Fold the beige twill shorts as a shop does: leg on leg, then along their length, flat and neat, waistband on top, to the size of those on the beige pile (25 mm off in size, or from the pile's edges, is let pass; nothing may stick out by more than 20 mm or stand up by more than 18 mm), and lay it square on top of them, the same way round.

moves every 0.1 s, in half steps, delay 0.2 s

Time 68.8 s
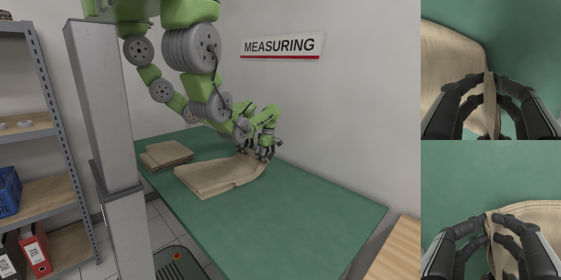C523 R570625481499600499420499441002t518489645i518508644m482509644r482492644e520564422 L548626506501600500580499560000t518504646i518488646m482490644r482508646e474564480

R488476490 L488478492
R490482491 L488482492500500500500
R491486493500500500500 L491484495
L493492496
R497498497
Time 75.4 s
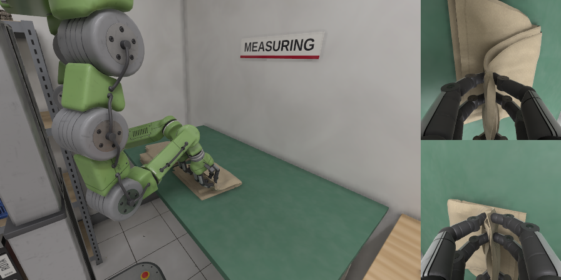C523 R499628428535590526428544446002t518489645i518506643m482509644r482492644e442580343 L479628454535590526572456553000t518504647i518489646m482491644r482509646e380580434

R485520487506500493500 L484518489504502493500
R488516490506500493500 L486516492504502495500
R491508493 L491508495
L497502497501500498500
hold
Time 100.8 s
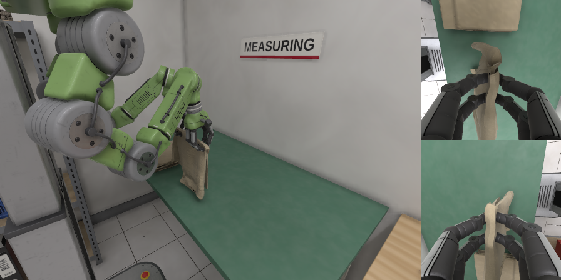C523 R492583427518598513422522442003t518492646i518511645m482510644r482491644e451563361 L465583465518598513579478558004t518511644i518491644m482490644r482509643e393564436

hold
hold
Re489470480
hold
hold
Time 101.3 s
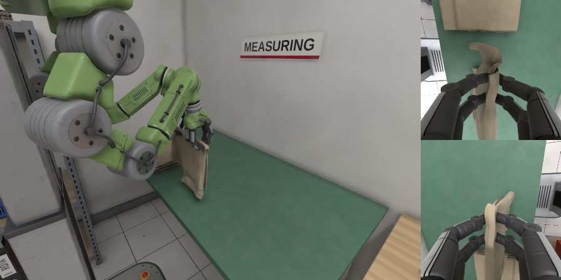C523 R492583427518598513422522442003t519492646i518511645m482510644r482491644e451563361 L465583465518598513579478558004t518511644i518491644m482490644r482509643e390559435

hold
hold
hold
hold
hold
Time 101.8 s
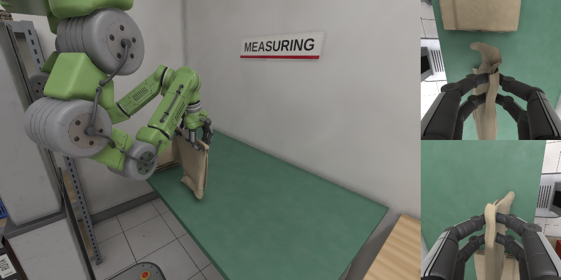C523 R492583427518598513422522442003t519492646i518511645m482510644r482491644e451563361 L465583465518598513579478558004t518511644i518491644m482490644r482509643e390559435

hold
hold
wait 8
R501488498e500492500 L498490501e500492500
R501472498e500476500 L498474501e500476500
R499460498e500462500 L498460499e500462500
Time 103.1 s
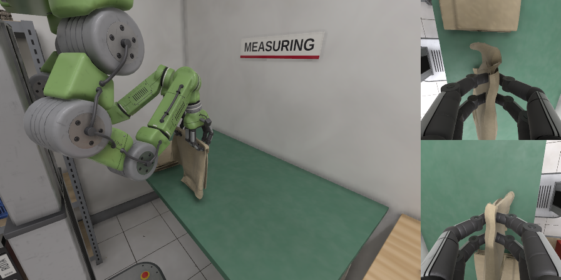C523 R492582427518598513422522442003t519492646i518511645m482510644r482491644e451562361 L465582465518598513579478558004t518511644i518491644m482490644r482509643e390558435

R499456498e499458498 L498454499e500456500
R501460496e499462498 L498460499e500460500
R501472498e501474498 L498472499e498474499
hold
R501498498 L498498501
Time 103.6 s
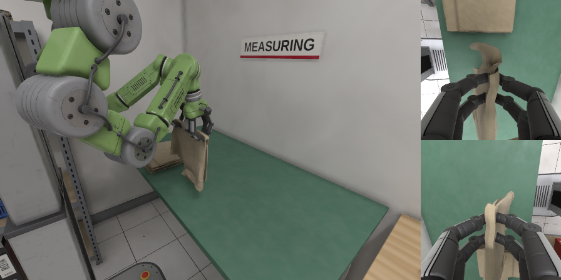C523 R492572427518598513422522442003t518492646i518511645m482510644r482491644e451552361 L465572465518598513579478558004t518511644i518491644m482490644r482509643e390548435

hold
hold
hold
hold
B499503501
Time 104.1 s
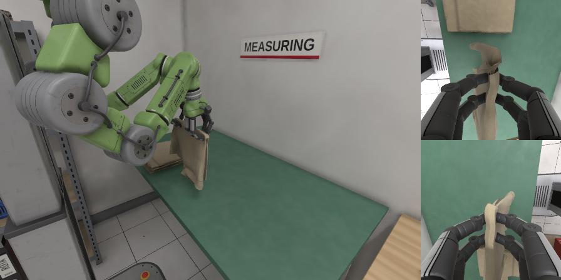C523 R492572427518598513422522442003t518492646i518511645m482510644r482491644e451552361 L465572465518598513579478558004t518511644i518491644m482490644r482509643e390548435

B496511505
B492523511
B488535517
B485545521
B482551523
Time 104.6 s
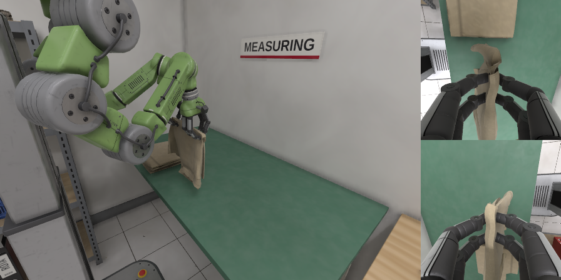C523 R482572436517598514424522439003t519492646i518511645m482510644r482491644e444552368 L454572473517598514577478560004t518511644i518491644m482490644r482509643e381548440

B481555525
B480555526
B481553525
B483547523
B486539519
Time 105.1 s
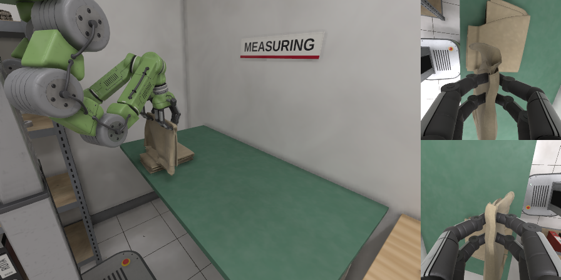C523 R451572459516598515430522433002t518493646i518511645m482510644r482491644e419552388 L420572494516598515571478567004t518511644i518491644m482490644r482509643e350548454

B490530514
B494519509
hold
hold
hold
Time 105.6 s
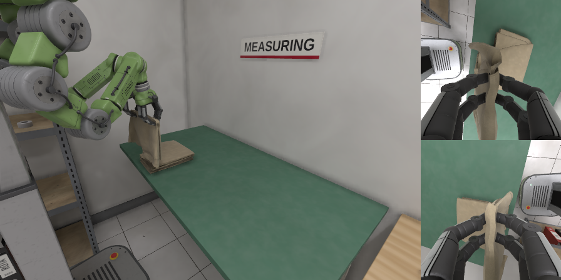C523 R434572470516597516433522429002t518493646i518511645m482510644r482491644e406552397 L402572503516597516568478570004t518511644i518491644m482490644r482509643e334548460

hold
hold
hold
hold
hold
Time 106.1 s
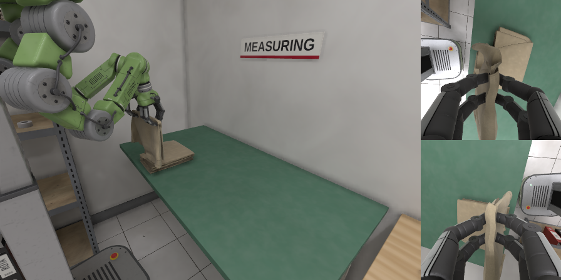C523 R436572469515598516433522429002t518493646i518511645m482510644r482491644e407552397 L404572502515598516568478570004t518511644i518491644m482490644r482509643e335548460

hold
hold
R501500496 L501498496
hold
hold
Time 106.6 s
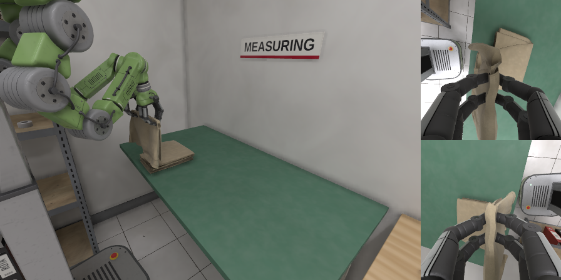C523 R436572469515598516433522429002t518493646i518511645m482510644r482491644e407552397 L404572502515598516568478570004t518511644i518491644m482490644r482509643e335548460

hold
hold
hold
hold
hold
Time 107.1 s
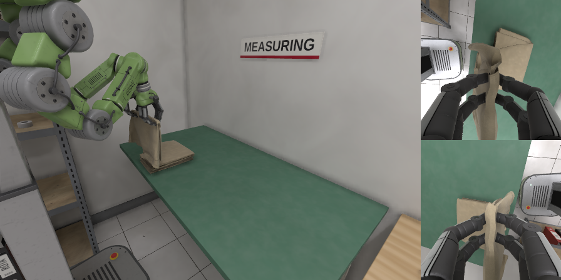C523 R436572469515598516433522430002t518493646i518511645m482510644r482491644e407552397 L403572502515598516568478570004t518511644i518491644m482490644r482509643e335548460

hold
hold
hold
hold
hold
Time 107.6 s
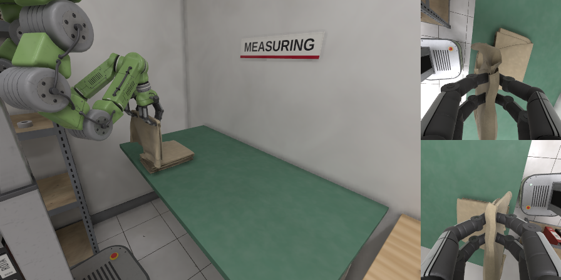C523 R436572469515598516433522430002t518493646i518511645m482510644r482491644e407552397 L403572502515598516568478570004t518511644i518491644m482490644r482509643e335548460

hold
hold
hold
hold
hold
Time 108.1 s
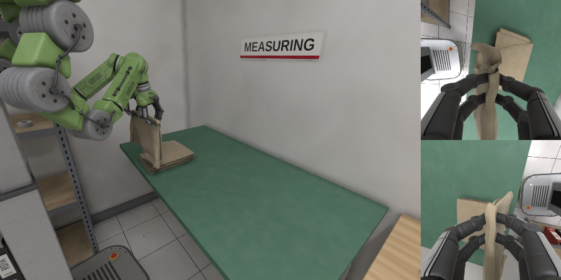C523 R436572469515598516433522430002t518493646i518511645m482510644r482492644e407552397 L403572502515598516568478570004t518511644i518491644m482490644r482509643e335548460

hold
hold
hold
hold
hold
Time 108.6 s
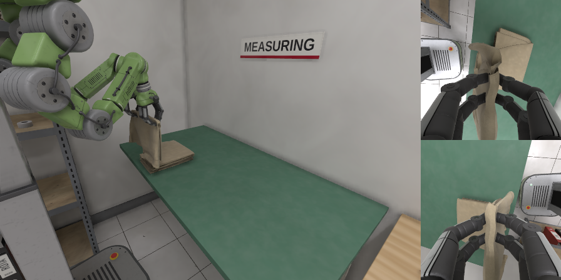C523 R436572469515598516433522430002t518493646i518511645m482510644r482492644e407552397 L403572502515598516568478570004t518511644i518491644m482490644r482509643e335548460

hold
hold
hold
hold
hold
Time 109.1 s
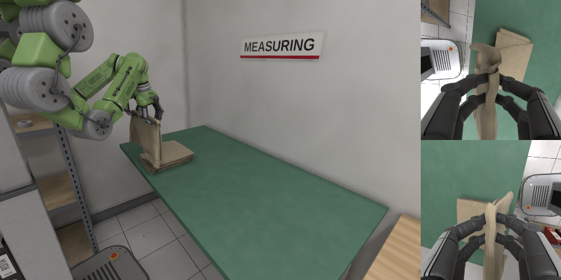C523 R436572469515598516433522430002t518493646i518511645m482510644r482492644e407552397 L403572502515598516568478570004t518511644i518491644m482490644r482509643e335548460

R493498504 L494498507500502500500
R487498509500502500500 L490498514
R484498512499504502500 L489498518500502500500
R484498514e499490510 L488500520500502500500
R483498516500504500500e500488508 L488498521500504500500e500500500
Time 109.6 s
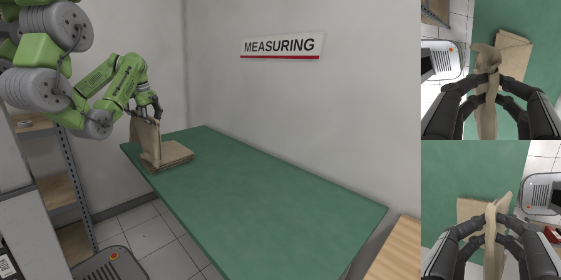C523 R434572471515598515431521431002t518493646i518511645m482510644r482492644e407552398 L402572504515598515569478569004t518511644i518491644m482490644r482509643e335548460

R481498515500504500500 L488498521499504502500
R481498515500504500500 L490498522499504502500
R483498516499504502500 L490498522500504500500
R483498516499504502500 L488498521500504500500
R483498516500504500500 L488498521500504500500
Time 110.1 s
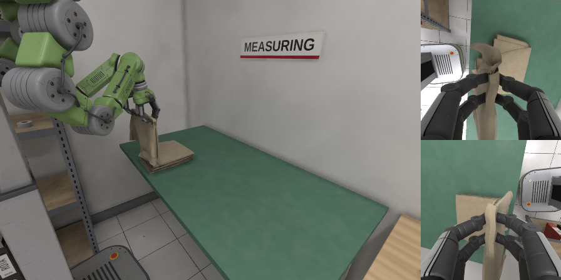C523 R429572476515598514428520433002t518493646i518511645m482510644r482492644e407549402 L399572511515598514572480566004t518511644i518491644m482490644r482509643e336547461

R483498516500506500500 L490498522499504502500
R485500515499506502500 L490498520499504502500
R485500515499504502500 L493496519500504500500
R488500513499506502500 L493498517500506500500
R491498510499506502500 L494498515499506502500
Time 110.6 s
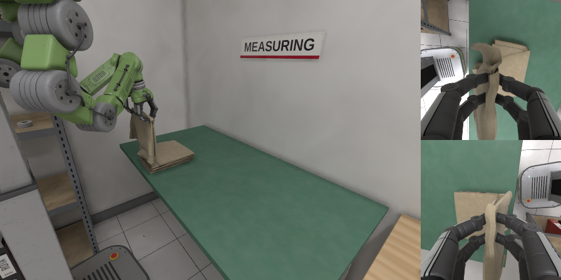C523 R425572481515598512425519437002t518493646i518511645m482510644r482492644e407548406 L397572517515598512575481563004t518511644i518491644m482490644r482509643e337546463

R491500508499506502500 L495498511499506502500
R494500507499506502500 L495498509500504500500
R495502503499504502500 L496500507498504501500
R498506501498502501500 L499506504497502503500
R501514502497502503500 L499514502497502503500
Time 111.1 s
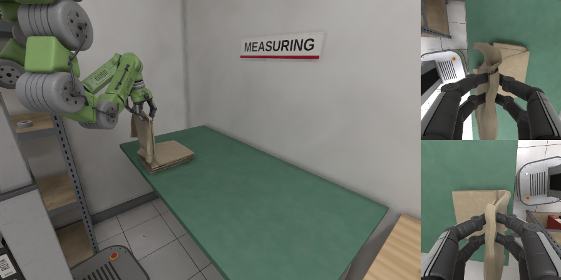C523 R424573484513599510422517440002t518493646i518511645m482510644r482492644e407548410 L396573520513599509579484560004t518511644i518491644m482490644r482509643e339545465

R504524501496500505500 L502522501497500503500
R506530502496500505500 L504528501496500505500
R506532502496500505500 L506530502498500506500
R506532502496500505500 L505532504496500505500
R508530502496500507500 L507530504496500505500
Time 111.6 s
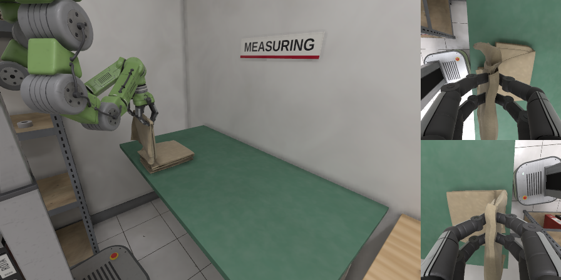C523 R425581485509599506421511440002t518493646i518511645m482510644r482492644e408551412 L397580521508599507579489560004t518511644i518491644m482490644r482509643e341546466

R509528505496500507500 L507528506496500507500
R510530507496500507500 L509528507494500507500
R512530508495500509500 L512528508494500507500
R512530508493500509500 L512530510495500509500
R514528508494500507500 L514528510496500507500
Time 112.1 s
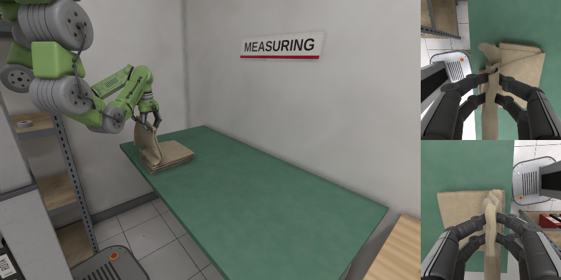C523 R428589487501600501420502439002t518493646i518511645m482510644r482492644e410554415 L400589524502600501580498560004t518511644i518491644m482490644r482509643e345548471

R514526508496500507500 L514526508494500507500
R514526508496500507500 L514524508494500507500
R514524508496500507500 L512522510496500507500
R514520508496500505500 L512520510496500505500
R514518508496502505500 L514520510496500505500
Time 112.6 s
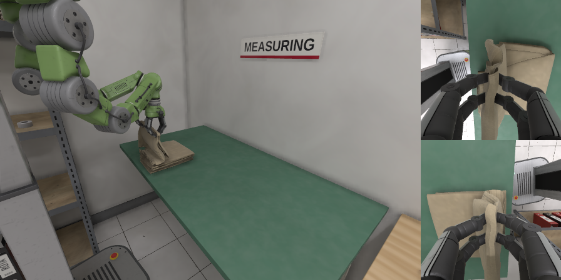C523 R431597490495600496421493439002t518493646i518511645m482510644r482492644e413555420 L404596527494600496580507560004t518511644i518491644m482490644r482509643e351548476

R516518509496502505500 L516518511496500505500
R516518509496500505500 L516516511497500503500
R516516509497500503500 L514514508497500503500
R514514508497500503500 L514512508497500503500
R514512508498500506500 L514512510497500503500
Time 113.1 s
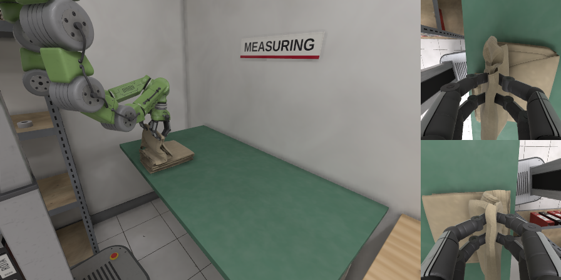C523 R436602493490599492421488440002t518493646i518511645m482510644r482492644e417555426 L408602530490599493579513559004t518511644i518491644m482490644r482509643e357547481

R514510508499500504500 L512512510499500504500
R512510508497500503500 L512510508499500504500
R511510505 L510508507497500503500
R511508505499500502500 L510506507
R508504502499500502500
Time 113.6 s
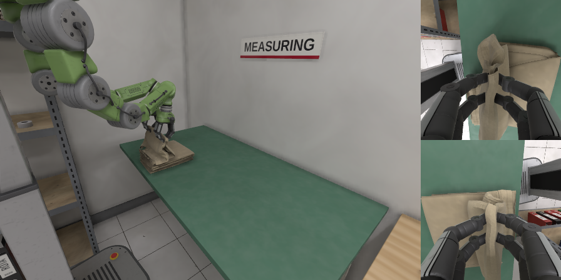C523 R439605496487599490421483440002t518493646i518511645m482510644r482492644e420554430 L412605532486599490579517559004t518511644i518491644m482490644r482509643e363546486

hold
hold
hold
R499494498 L498494499
L500496500
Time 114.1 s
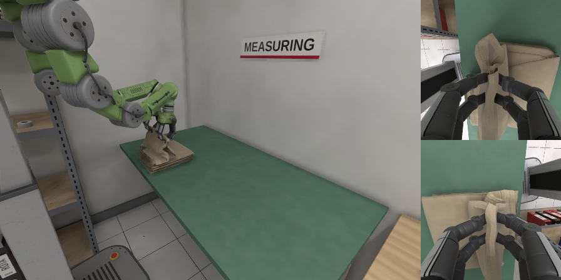C523 R440605496486598490422483440002t518493646i518511645m482510644r482492644e420553431 L412605533486599490579517559004t518511644i518491644m482490644r482509643e363546487

R506500502 L505500504
R512502508 L512502508
R518504511 L518504511
R520504512 L519504514
R521506512 L519504514
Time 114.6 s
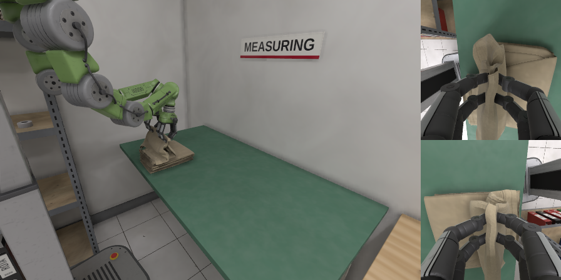C523 R443606498486598490422482441002t518493646i518511645m482510644r482492644e422552433 L415606535486599490579517559004t518511644i518491644m482490644r482509643e366545489

R523504515 L521504514
R523506515 L523506515500500500500
R525506515 L522506517
R525506515 L523506515
R523506515 L523504515
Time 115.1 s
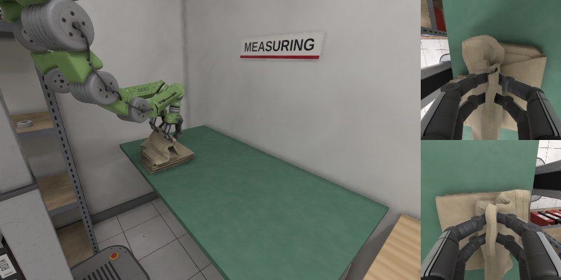C523 R448608503486598490422482440002t518493646i518511645m482510644r482492644e426549438 L421608539486598490579518559004t518511644i518491644m482490644r482509643e372543494

R521504512 L521504514
R518504511 L517504513
R516504509 L514502510
R513502506 L510502507
L506500502
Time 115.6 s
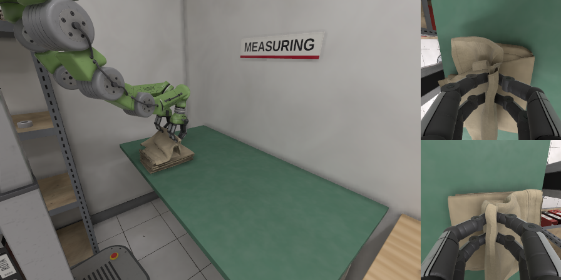C523 R454610507486598490422482441002t518493646i518511645m482510644r482492644e430545443 L427610544486598490579518559004t518511644i518491644m482490644r482509643e378539498

R501498498
hold
hold
hold
hold
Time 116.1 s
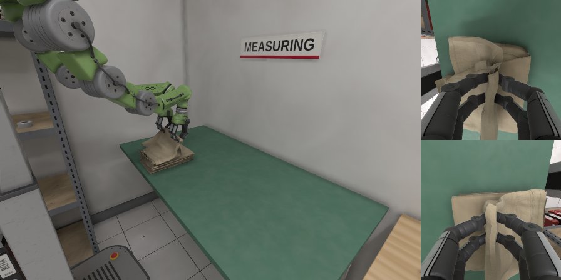C523 R455610507486598490422483440002t518493646i518511645m482510644r482492644e430545444 L427610544486599490579517559004t518511644i518491644m482490644r482509643e378539499

L499500498
hold
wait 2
L497498497
R497498495
R496498493 L495498495 B502500500
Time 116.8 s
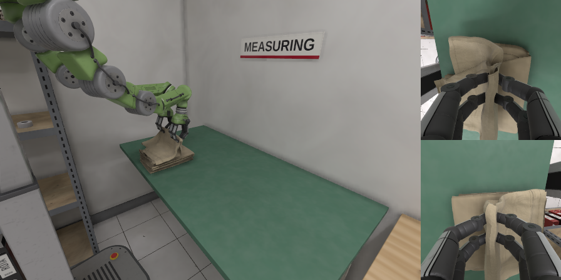C523 R455610507486598490422483440002t518493646i518511645m482510644r482492644e430545444 L427610544486599490579517559004t518511644i518491644m482490644r482509643e378539499

R494498492 L492498491 B504500500
R495498490 L491498489 B506500500
R491500487 L491498489 B507500500
R487500486 L487498486 B508500500
R486498484 L484498483 B510500500
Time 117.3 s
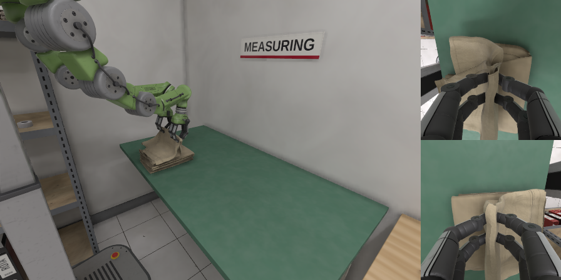C523 R455610507486598490421483441002t518493646i518511645m482510644r482492644e430546443 L427610544486599490579517559004t518511644i518491644m482490644r482509643e378540499

R485498481 L482498482 B511500500
R483498479 L483498480 B512500500
R481498478 L481498480 B513500500
R479498477 L479500477 B514499500
R479498477 L477500477 B515499500
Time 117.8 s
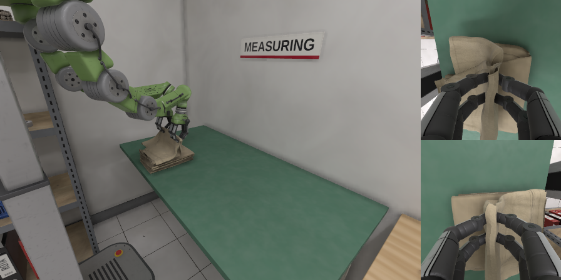C523 R455610507486599490422483440002t518493646i518511645m482510644r482492644e431550443 L427610544486599490579517559004t518511644i518491644m482490644r482509643e377544499

R480498476 L478498475 B516500500
R479500473 L478498475 B516500500
R476500474 L476498476 B516500500
R474500474 L474498476 B516500500
R476498474 L474498474 B517500500
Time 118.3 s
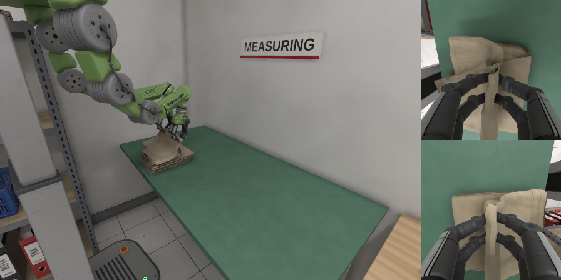C523 R455610507486599490422483440002t518493646i518511645m482510644r482492644e433554442 L427610544486599490579517559004t518511644i518491644m482490644r482509643e377548499

R476498474 L476500474 B517499500
R478498475 L478500475 B516499500
R480500476 L479500477 B515500500
R478500475 L479498477 B515500500
R479498477 L477498477 B515500500
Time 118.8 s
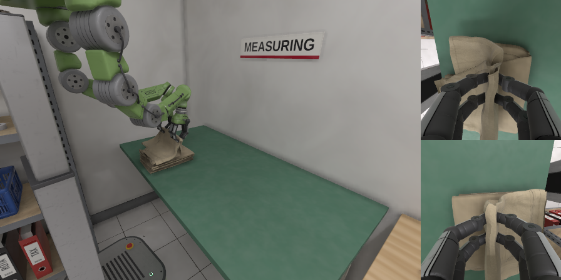C523 R455610507486599490422483440002t518493646i518511645m482510644r482492644e436557442 L427610544486599490579517559004t518511644i518491644m482490644r482509643e377550500

R481498480 L479498479 B514500500
R483500480 L482498482 B512500500
R485498481 L484500483 B511499500
R486498484 L484498483 B510500500
R488500484 L488496484 B509500500
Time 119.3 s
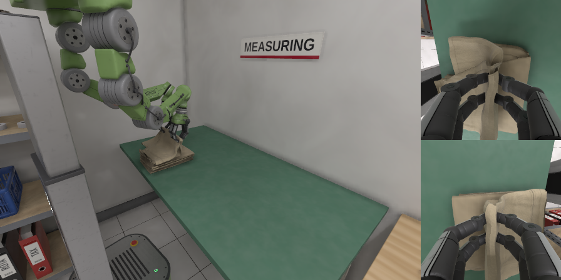C523 R455610508486599490422483440002t518493646i518511645m482510644r482492644e438559442 L427610544486599490579517559004t518511644i518491644m482490644r482509643e377552500

R489498487 L489498488 B507500500
R491498489 L490500491 B506500500
R494498492 L494498492 B504500500
R495500495 L495498495 B503500500
hold
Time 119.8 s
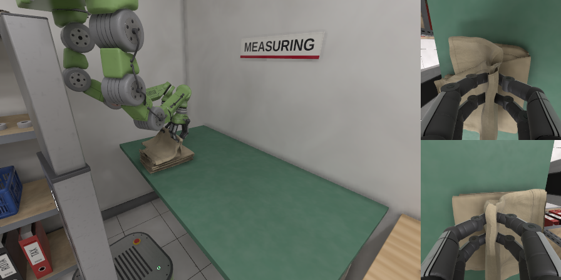C523 R455610508486599490422483440002t518493646i518511645m482510644r482492644e439560442 L428610544486599490579517559004t518511644i518491644m482490644r482509643e377552501

hold
hold
R504500501499500502500 L504500501499500502500
R509502505497500503500 L509502505497500503500
R514508508496500505500 L514508508496500505500
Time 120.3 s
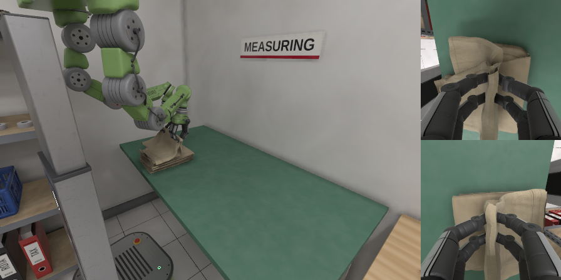C523 R455610508485598490422482440002t518493646i518511645m482510644r482492644e439560442 L428610544486598490579518559004t518511644i518491644m482490644r482509643e378552501

R516512509496500507500 L516510511496500507500
R516514509494500507500 L516514511494500507500i500539472
R516514509494500507500 L516514511494500507500
R516516509496500507500 L514516510496500507500
R514518508496502507500 L514518510496500507500
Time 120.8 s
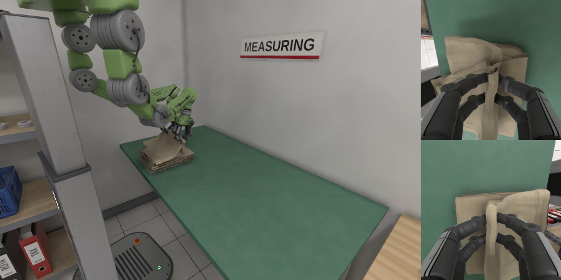C523 R459614511480597485423475441002t518494646i518512646m482510644r482492644e443558449 L432614547480597485577525558004t518511644i518491645m482490644r482509643e385550507

R512520508493502509500i500457469 L512520508493500509500
R512522508493500509500 L512520508493500509500
R511522505494500507500 L510520507494500507500
R509522505496500507500 L509520507496500507500
R508522502496500507500 L505520504496500507500
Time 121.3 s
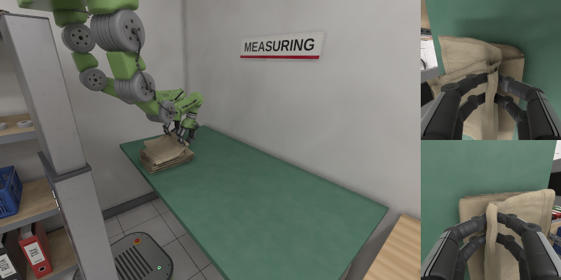C523 R463620514472594479425465444002t518494646i518512646m482511645r482492644e448556456 L436620550471593479575536556004t518511644i518491645m482490644r482509643e394548514

R506520502496500507500 L506520502496500507500
R504520501496500505500 L503520503496500505500
R504520501496500505500 L503520503496500505500
R502518501496500505500t500530480 L502518501497500503500
R501514498497500503500 L500514500497500503500
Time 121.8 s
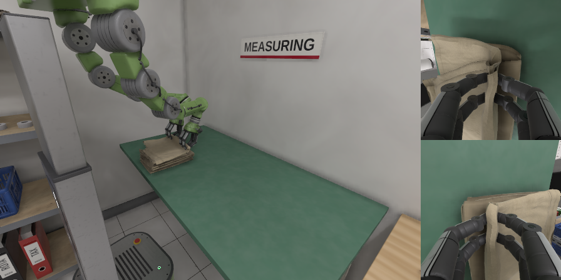C523 R465626515466591475428458445002t518494646i518512646m482511645r482492644e452553462 L437626551465591475572543554004t518511644i518490645m482490644r482509643e401545520

hold
hold
R499498496
L497498497
Rt501529480i500457470r500537474 L499498498501500498500i500539472
